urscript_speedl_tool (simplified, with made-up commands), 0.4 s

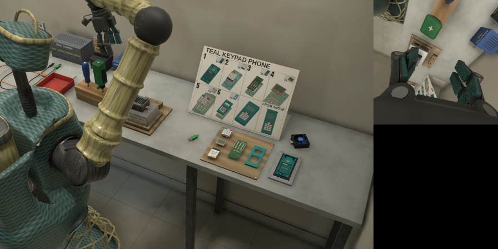R -305 899 1533, 19 98 -5, 25 0 97, 81. Base. Camera 1192, 1 65 76, 100 -1 0

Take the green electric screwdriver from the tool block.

speedl(in_tool([0.118, -0.061, 0.030, 0.05, 0.39, 0.65]), a=5)
rq_move(101)
set_base([0.000, 0.000, 0.000])
